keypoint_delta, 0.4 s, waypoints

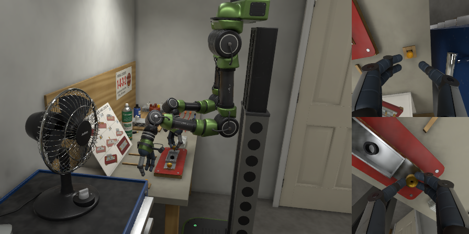R 22 639 1482, -3 100 0, -61 -2 79, 16, tips 0 -16 145, 12 17 146, -12 17 146. L -110 615 1141, 0 100 0, -39 0 -92, 34, tips 0 26 145, 12 -25 147, -12 -26 146. Base. Camera 700, 1 30 95, 100 -4 0

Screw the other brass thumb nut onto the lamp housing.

R500509501491501511509501487t500513495i500488495m500490496 L500500500502500504498500496t500500500i500500499m500499500 B500500500
